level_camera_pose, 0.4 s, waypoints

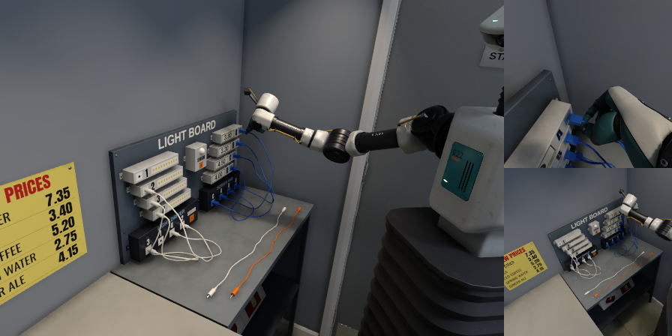R 8 393 1395, -52 81 26, 45 0 89, 0, tips 15 39 123, 16 56 125, 6 44 70, -10 40 62, -21 39 55. Base. Camera 701, 2 38 93, 100 -6 0
R502598599448581526545500589000t500500500i500500500m500500500r500500500l500500500 B500500500

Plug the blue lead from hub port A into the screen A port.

R499598599448581527545500589000t504529485i506469483m500500496r500501496l500501497 B500500501
